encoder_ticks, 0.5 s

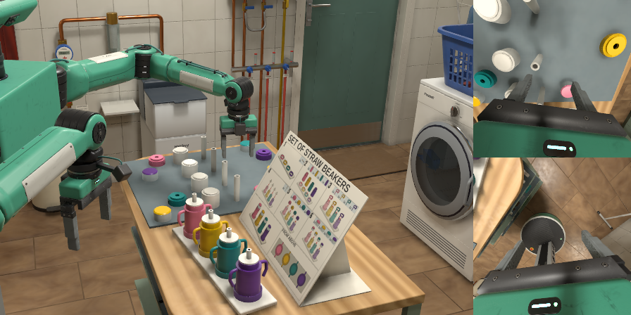R joints 100 68 -81 140 -73 99 -94, 361 -268 269, 0 0 -100, -21 -98 0, 110. L joints 84 67 -89 95 88 -85 -47, 583 454 127, 0 -1 -100, 97 26 0, 76. Torso joints 643. Base. Camera 737 -1224 873, -8 91 -41, 99 10 2
3188,2817,1127,3639,1212,3174,975,110,3008,2810,1030,3127,3045,1080,1514,76,643,0,0,2048

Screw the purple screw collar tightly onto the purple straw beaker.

3189,2817,1128,3638,1213,3175,975,110,2988,2804,1047,2906,3053,1089,1651,76,643,0,0,2048
